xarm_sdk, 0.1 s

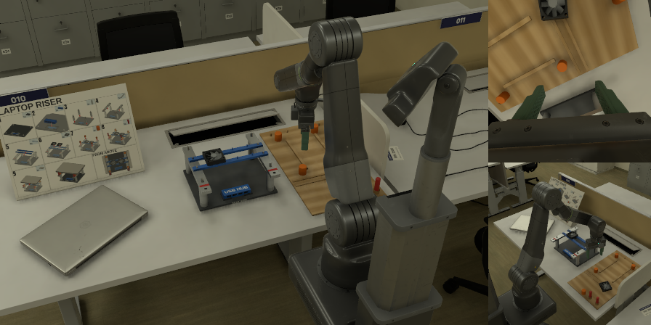R 511 -67 164, 0 0 -100, -92 38 0, 77. Base. Camera -843 581 1213, 75 -25 -61, -33 -94 -2
arm.set_servo_cartesian([510.8, -66.9, 163.5, -180.0, 0.2, -112.4])
arm.set_gripper_position(593)
base.move(0.0, 0.0, 0.0)

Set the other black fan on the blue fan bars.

arm.set_servo_cartesian([504.1, -100.8, 148.3, -180.0, 0.0, -113.1])
base.move(-0.1, 0.0, 0.0)
